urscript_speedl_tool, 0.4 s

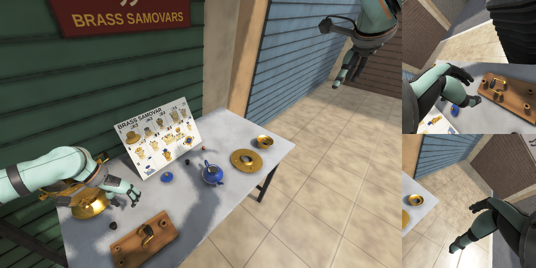R 389 158 431, 0 100 1, 81 -1 59, 81, tips 13 -10 103, 18 89 104, 3 90 105. L -232 488 257, -3 100 -8, -99 -4 -15, 35, tips 12 -16 104, 20 -63 106, 5 -63 105. Base. Camera 693, 1 63 78, 100 -1 0

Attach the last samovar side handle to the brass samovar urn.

speedl(in_tool([-0.001, 0.001, 0.000, 0.00, 0.00, 0.00]), a=5) # right
rq_move(0) # right
set_thumb([0.000, 0.000, 0.000]) # right
set_index([0.000, 0.000, 0.000]) # right
set_middle([0.000, 0.000, 0.000]) # right
speedl(in_tool([0.027, -0.017, 0.009, 0.00, 0.02, 0.05]), a=5) # left
rq_move(144) # left
set_thumb([0.000, 0.000, 0.000]) # left
set_index([0.000, 0.000, 0.000]) # left
set_middle([0.000, 0.000, 0.000]) # left
set_base([0.000, 0.000, 0.000])
